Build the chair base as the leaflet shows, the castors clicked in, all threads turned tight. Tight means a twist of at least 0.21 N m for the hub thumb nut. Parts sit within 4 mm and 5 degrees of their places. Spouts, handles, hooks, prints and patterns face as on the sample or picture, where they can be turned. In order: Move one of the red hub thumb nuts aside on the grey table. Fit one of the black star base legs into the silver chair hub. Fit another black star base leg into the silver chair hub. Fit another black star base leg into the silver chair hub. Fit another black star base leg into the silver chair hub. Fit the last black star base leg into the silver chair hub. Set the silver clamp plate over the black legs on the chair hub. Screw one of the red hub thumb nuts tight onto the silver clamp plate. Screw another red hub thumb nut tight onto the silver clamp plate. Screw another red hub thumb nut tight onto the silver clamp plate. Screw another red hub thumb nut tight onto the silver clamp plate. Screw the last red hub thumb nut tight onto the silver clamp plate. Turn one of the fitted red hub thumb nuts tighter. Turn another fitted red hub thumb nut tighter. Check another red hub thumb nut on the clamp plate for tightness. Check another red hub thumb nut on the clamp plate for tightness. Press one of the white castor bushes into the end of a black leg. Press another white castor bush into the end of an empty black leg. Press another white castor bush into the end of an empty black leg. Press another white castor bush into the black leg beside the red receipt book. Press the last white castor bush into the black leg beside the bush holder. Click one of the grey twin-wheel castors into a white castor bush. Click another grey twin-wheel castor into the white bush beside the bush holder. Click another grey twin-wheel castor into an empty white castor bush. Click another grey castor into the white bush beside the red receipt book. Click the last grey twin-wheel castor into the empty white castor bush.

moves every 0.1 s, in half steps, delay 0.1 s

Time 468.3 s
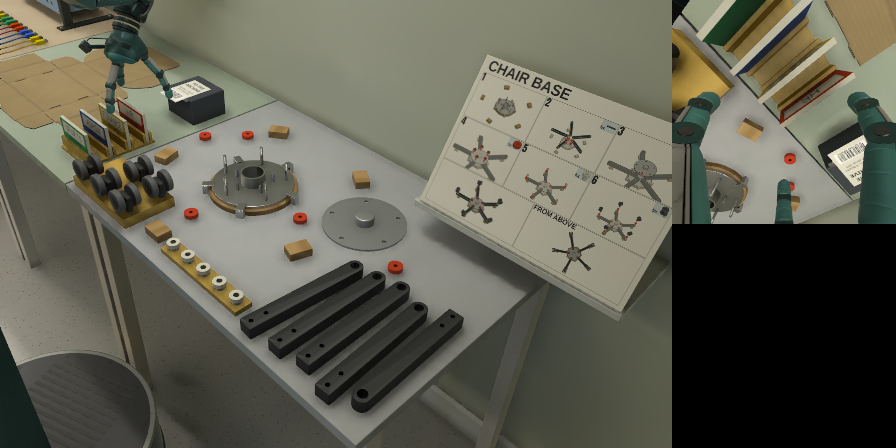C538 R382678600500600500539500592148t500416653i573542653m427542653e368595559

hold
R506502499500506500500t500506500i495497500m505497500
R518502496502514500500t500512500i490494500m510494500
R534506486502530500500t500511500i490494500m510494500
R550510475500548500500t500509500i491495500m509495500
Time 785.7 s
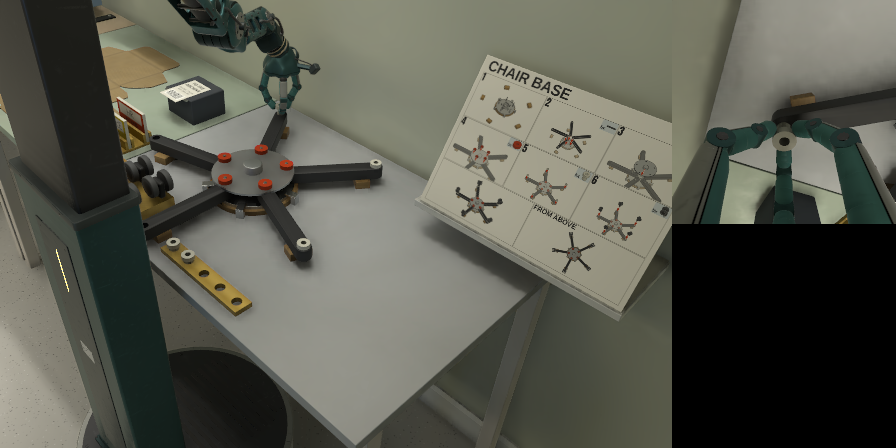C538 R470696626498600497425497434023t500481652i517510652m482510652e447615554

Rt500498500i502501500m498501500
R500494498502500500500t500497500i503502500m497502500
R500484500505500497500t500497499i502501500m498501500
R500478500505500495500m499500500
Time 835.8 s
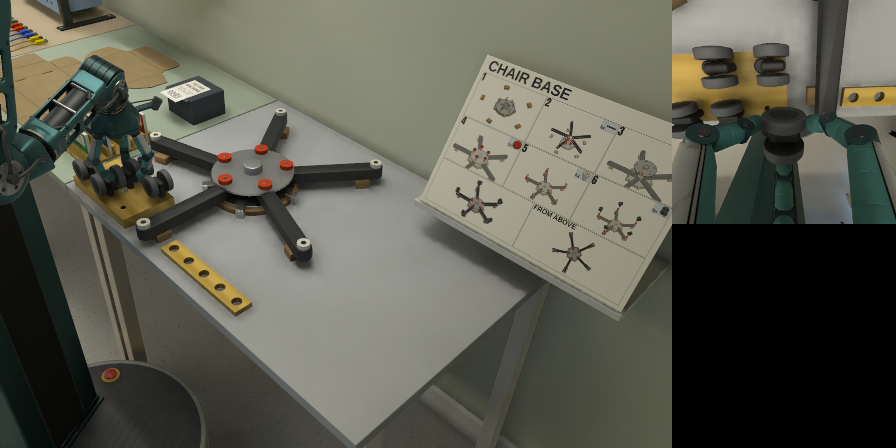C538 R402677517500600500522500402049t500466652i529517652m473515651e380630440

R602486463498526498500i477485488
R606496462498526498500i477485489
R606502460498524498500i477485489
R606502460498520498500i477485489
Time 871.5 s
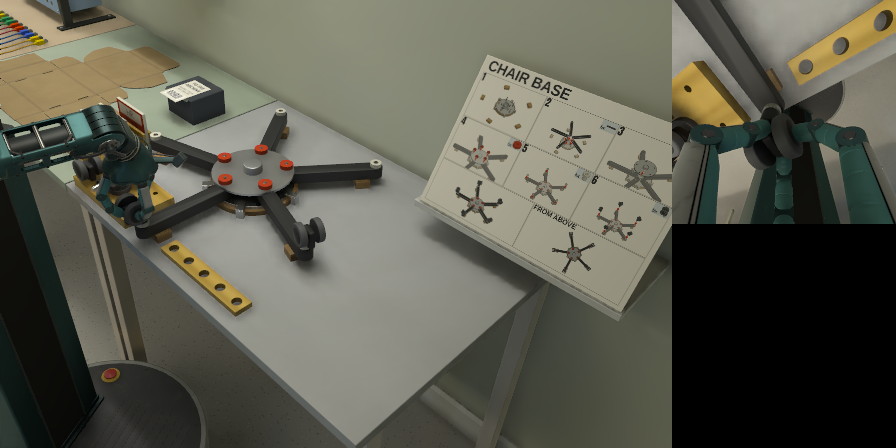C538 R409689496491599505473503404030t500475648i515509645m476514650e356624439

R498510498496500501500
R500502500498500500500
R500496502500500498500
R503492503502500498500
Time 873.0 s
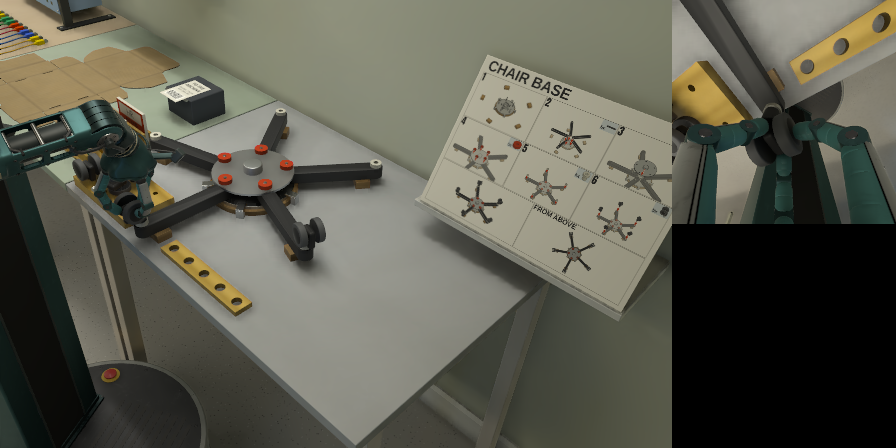C538 R409687497493600504474502404037t500471649i517510647m473516651e358624436

R491472506496498491500t500492502i513507504m493504501
R493466506496498491500i508504503m497502501
R497472503496500493500t500498501
R498482500i502501501
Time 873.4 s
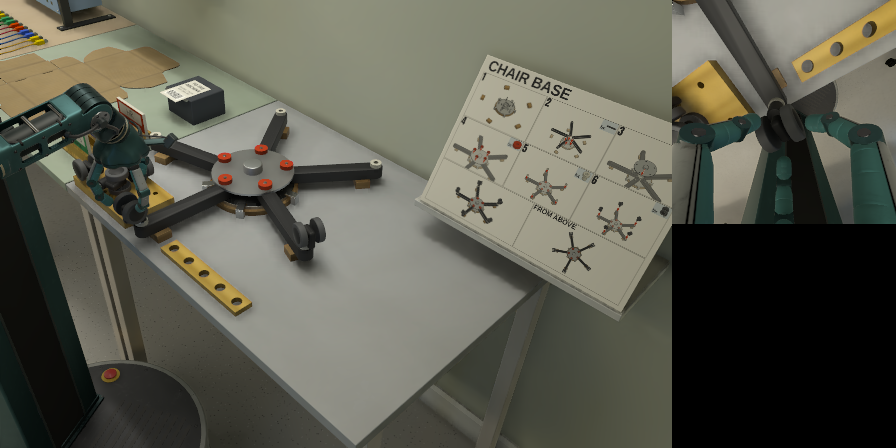C538 R407682499499600501475501403060t500462652i532518651m465520652e363623428

R500488500i502501500
R500490500t500499500i501501500
R500494500
hold
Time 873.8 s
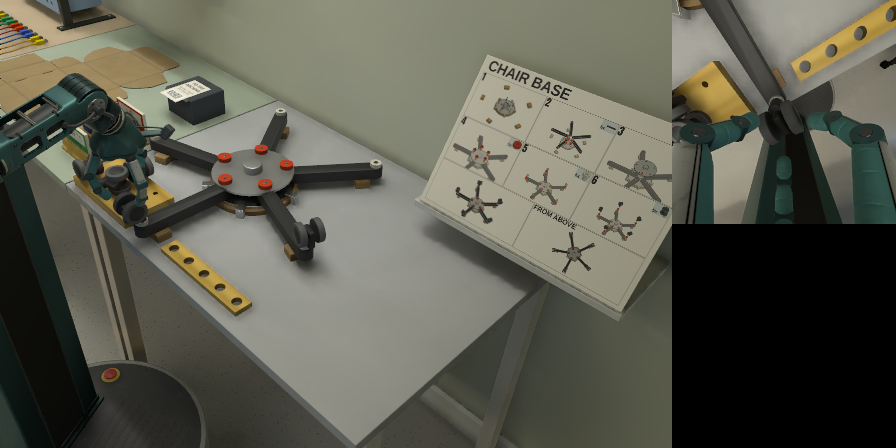C538 R407678499501600500475501403062t500461652i534520652m465520653e365623427

hold
R500494500
R500482500e500484502
R500468500e500466502
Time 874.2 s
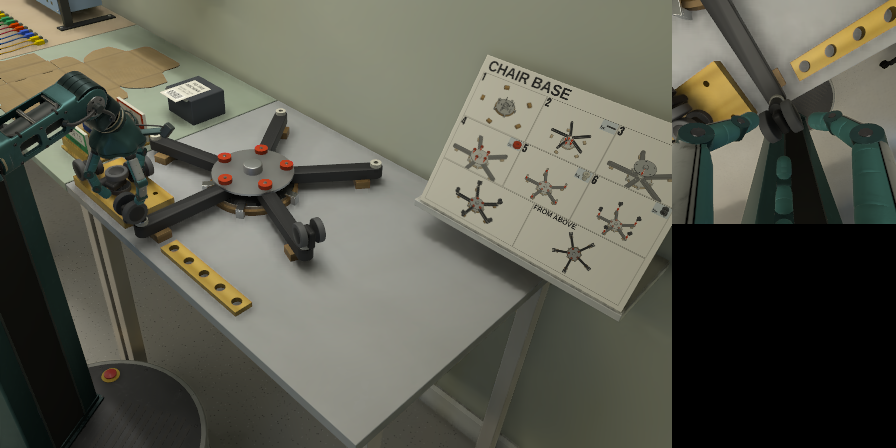C538 R407677499501600500475501403063t500460652i534520652m465520653e365623427

R500464500e500458502
R500472500e500468502
R500486500e500484502
hold
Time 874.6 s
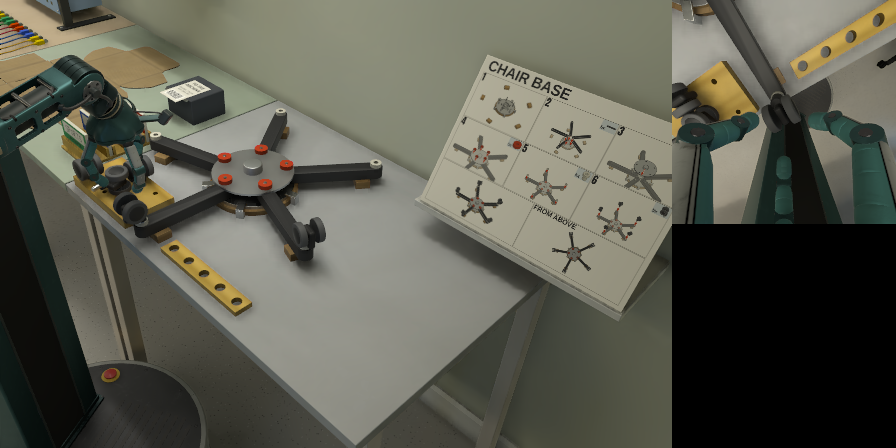C538 R407671499501600500475501403063t500460652i534520652m465520653e365616427

hold
hold
B502500505
B505500513
B509500523
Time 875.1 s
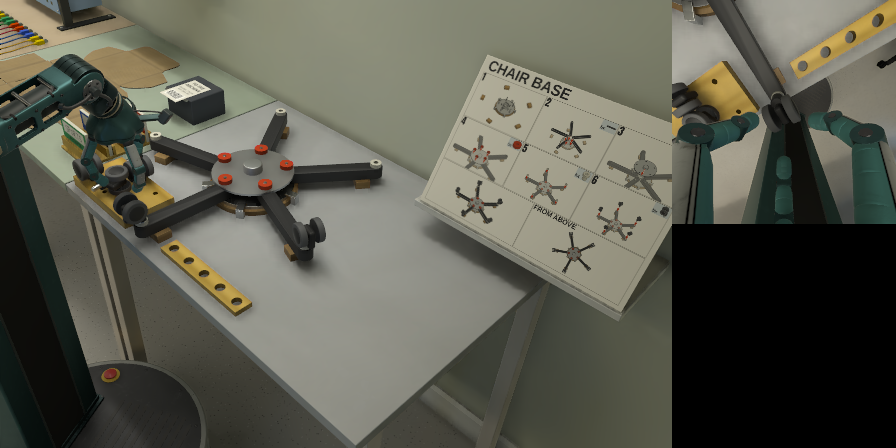C538 R407670499501600500475501403063t500460652i534520652m465520653e365615427

R502500500 B513500533
B517501542
B521501551
B524501557
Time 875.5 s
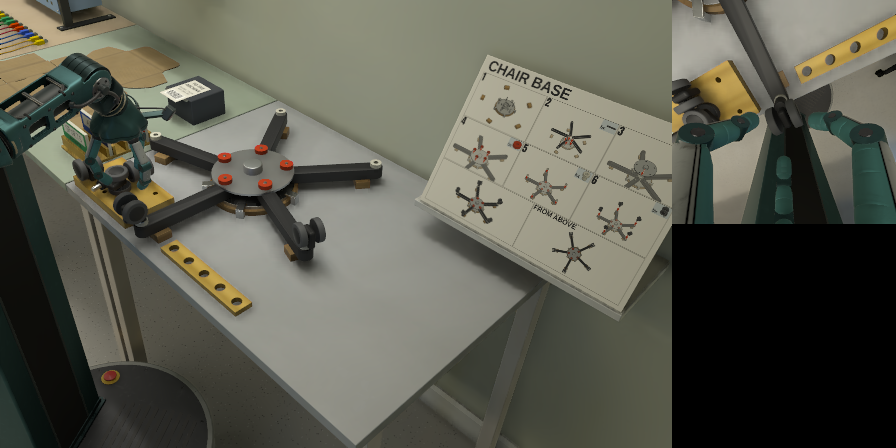C538 R409670501501600501484501401063t500460652i534520652m465520653e374615426

B526501563
R500500502500498500500 B528502570
B531502575
B532502577
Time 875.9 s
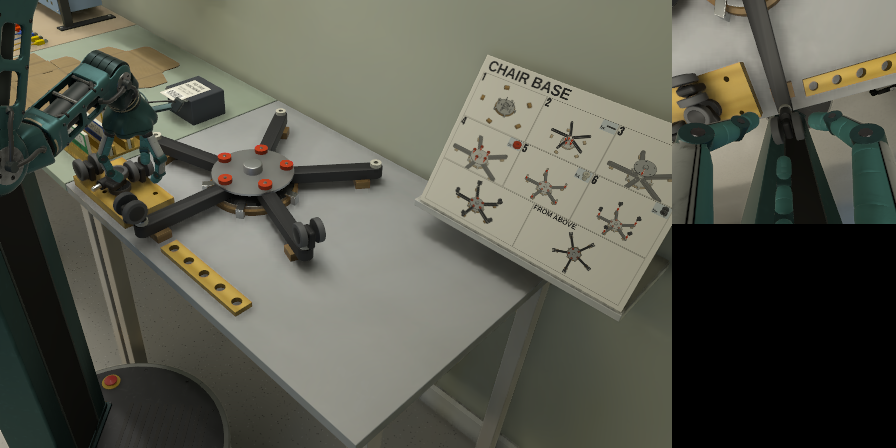C538 R412670506501600501503501400063t500460652i534520652m465520653e392615425

B533502580
B534503584
B535503584
B534503582
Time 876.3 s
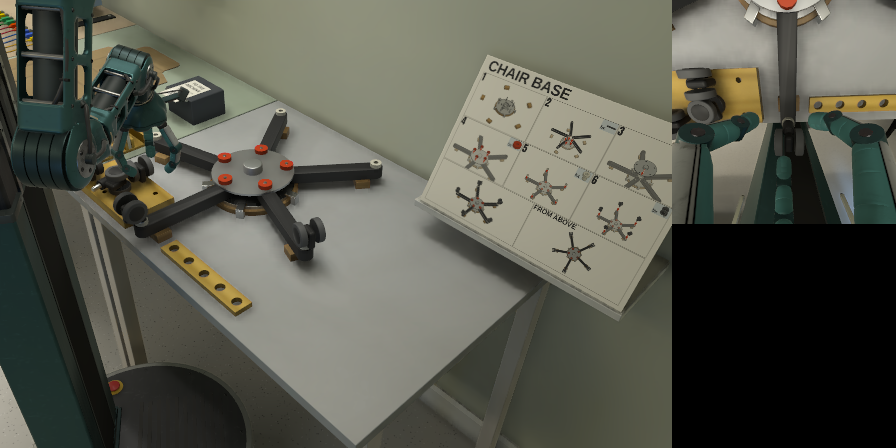C538 R416670513500600501527501404063t500460652i534520652m465520653e415615430

B533503580
B532503577
B531502573
B528502567
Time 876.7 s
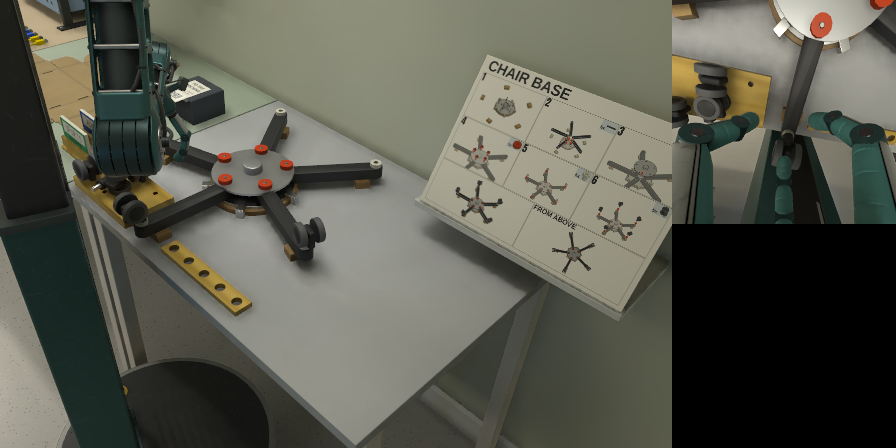C538 R417670521500600501549501413063t500460652i534520652m465520653e437615440

B525502563
B523502556
B520502547
B517501539
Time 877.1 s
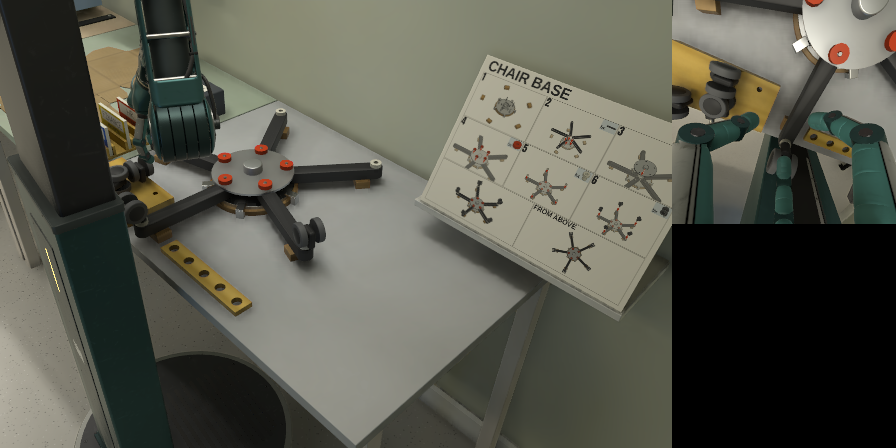C538 R417670527500600501565501424063t500460652i534520652m465520653e452615451

B513501530
R500500498 B509501522
B505501514
R500500498500502500500
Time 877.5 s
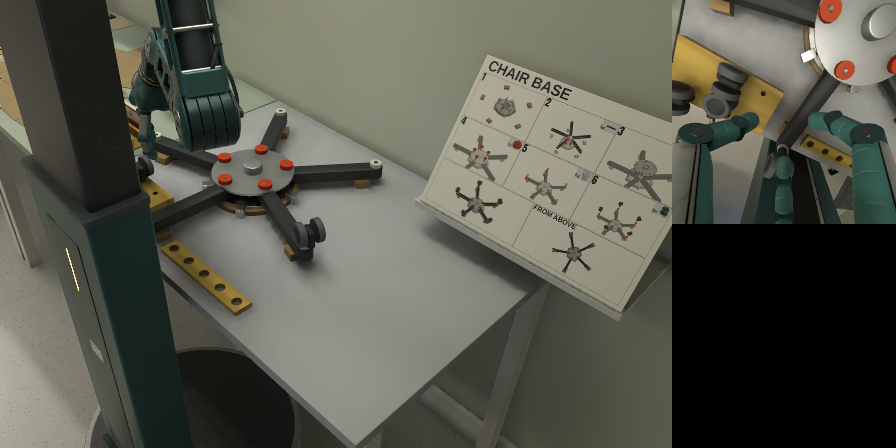C538 R417670531500600501572501430063t500460652i534520652m465520653e458615458

hold
hold
R494502501500490500500t500501500i499499500m502499500 B500500500
R487506505500478500500t500506499i492495498m509495498
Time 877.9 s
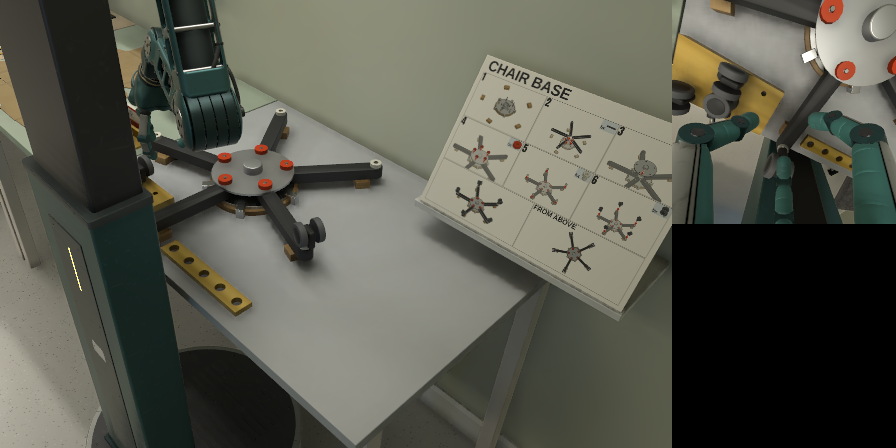C538 R417670531500600501572501430063t500460652i534520652m465520653e459615459

R477510507500464500500t500503500i497498500m504498499
R469514509500454500500t500499500i501501500m498501500
R461518511500444500500t500497501i504502501
R458520512500440500500
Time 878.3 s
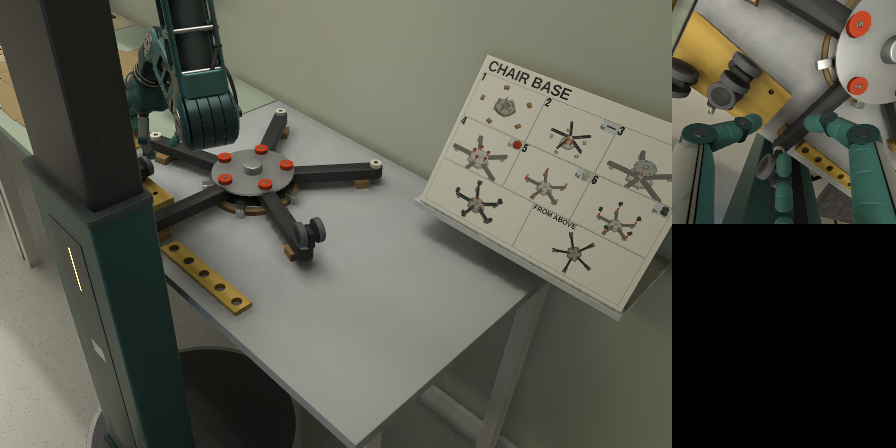C538 R413673532500600501586500450055t500463652i530518652m470517652e456618463

R458520512500438500500
R458520512500438500500
R456520512500438500500
R456520512500438500500
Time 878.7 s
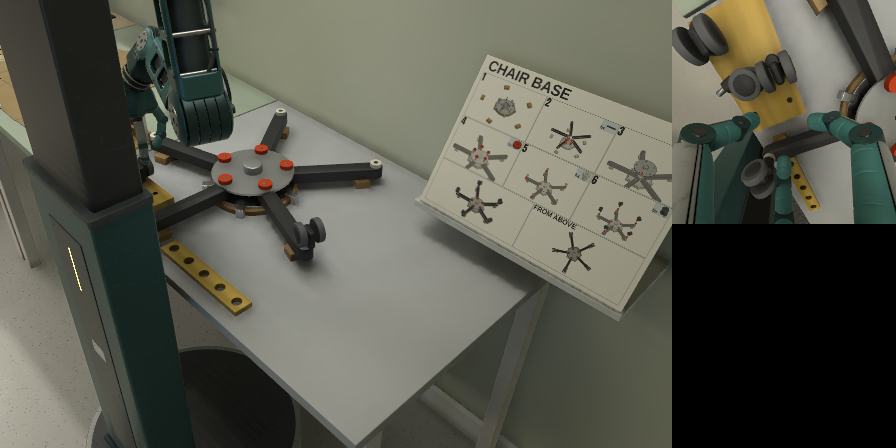C538 R404677534500600501600500493061t500461653i533519652m466519652e452622474

R454520512500438500500
R454520512500438500500
R458520512500442500500
R461518511498448500500
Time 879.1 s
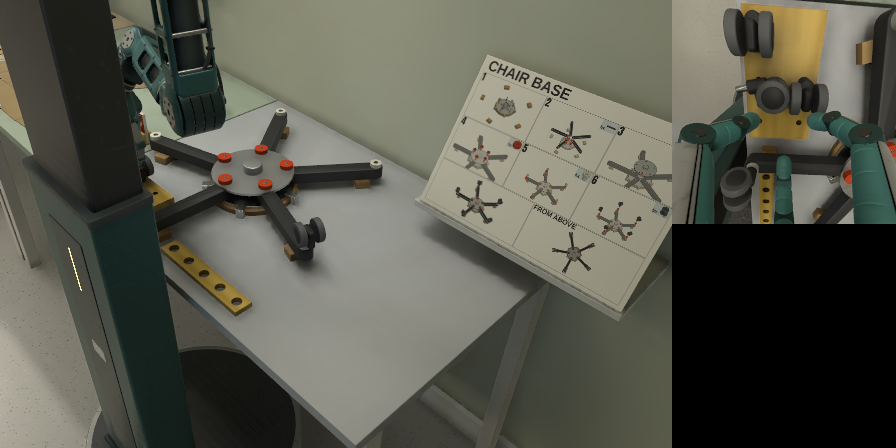C538 R394681537500600502592499538061t500461653i533519652m466519652e446625488

R469514509498460500500
R479508507500474500500
R490504502500488500500
R498500498500496500500
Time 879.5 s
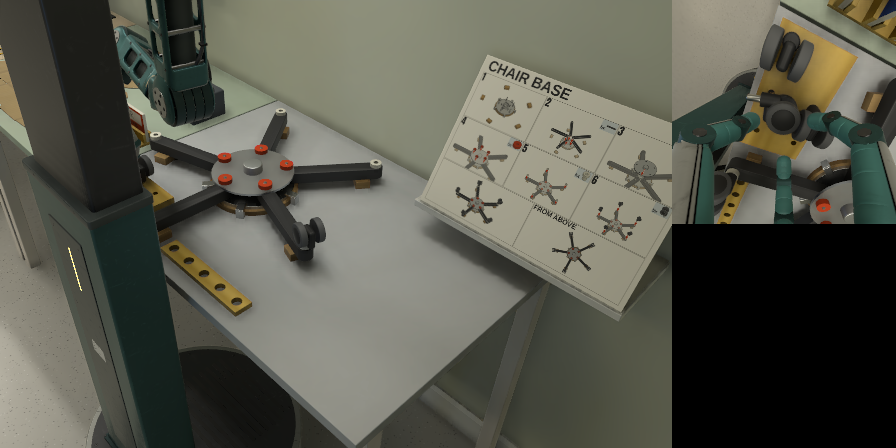C538 R387685539500600501577499564061t500461653i533519652m466519652e440626497

hold
R502500500
hold
hold
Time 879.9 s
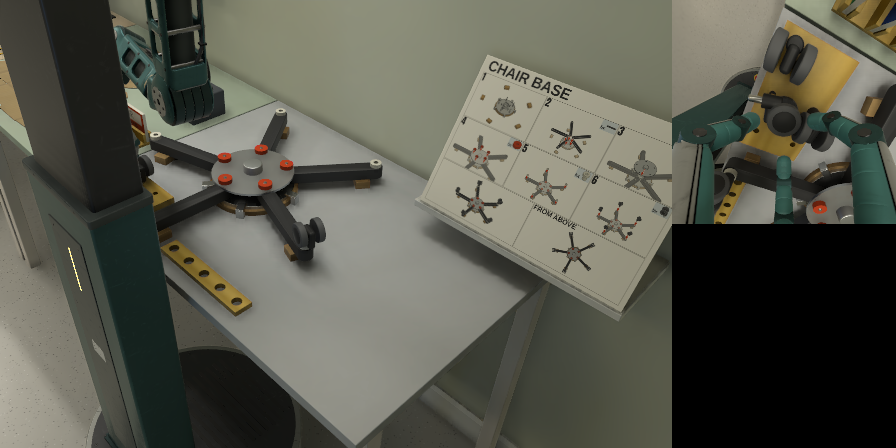C538 R387685539500600501575499566061t500461653i533519652m466519652e440626497

hold
R500506500498498500500
R500516502
R500532502500498502500
R500544502
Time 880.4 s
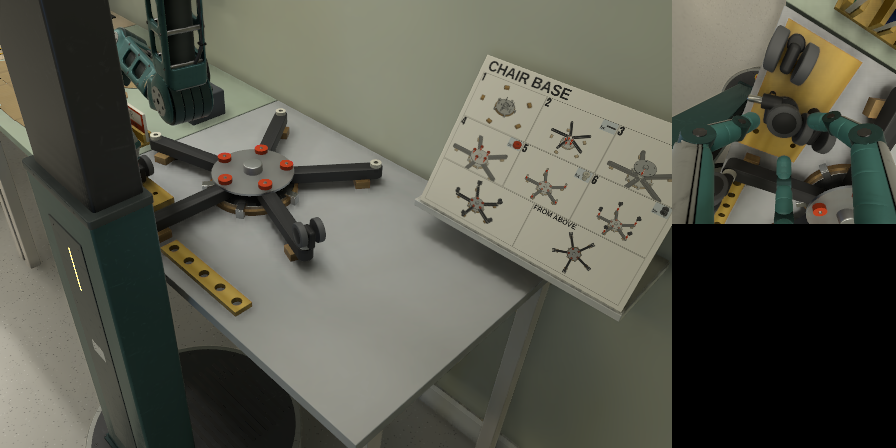C538 R387686539500600500575500566061t500461653i533519652m466519652e440626497

R500542500
R500528500500500500500
R500514500
hold
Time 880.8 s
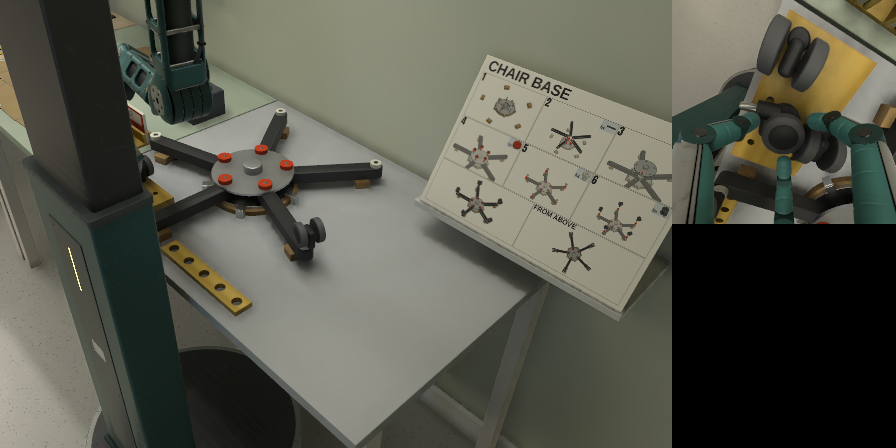C538 R387694539499600501574500567061t500461653i533519652m466519652e439626498

hold
hold
Rt500506499i496497500m504498500
Rt500512499i491495500m509495500
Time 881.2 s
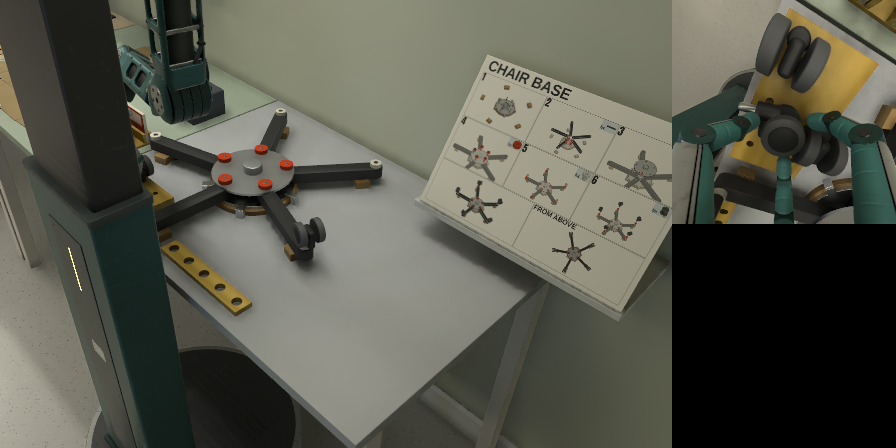C538 R387695539499600501574500567061t500461653i533519652m466519652e439626498

Rt500512500i490494500m510494500
Rt500499500i497498500m504498500
Rt500507497i491495496m509495496
Rt500516493i481489491m520489491
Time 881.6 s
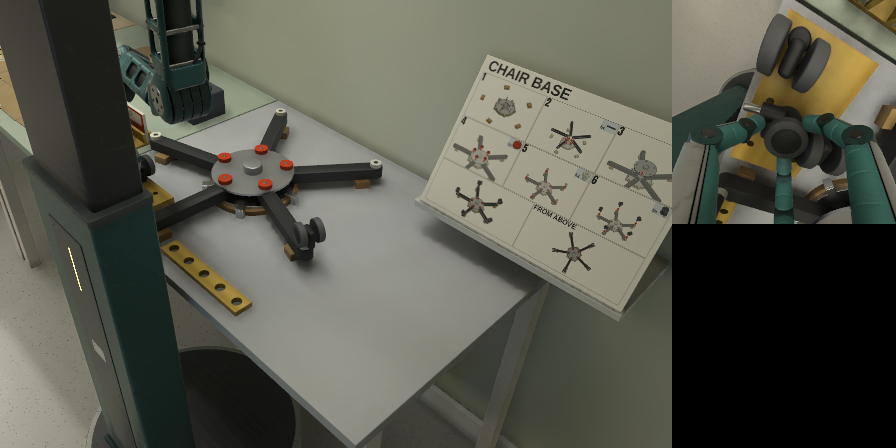C538 R387695539499600501574500567050t500467653i528516653m471517653e439626498

Rt500522491i475485487m526485487
hold
Ri476486488
Rm525485488
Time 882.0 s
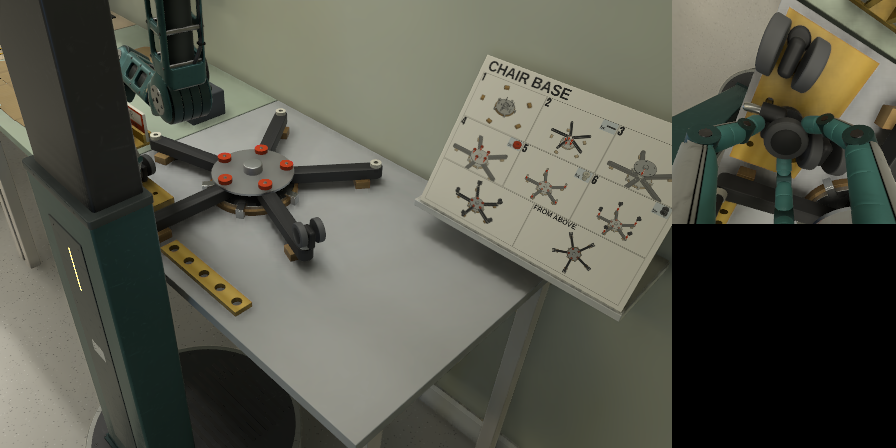C538 R387695539499600501574500567048t500467652i527515652m472516652e439626498

Rm525485488
Rm525485488
hold
R500498498
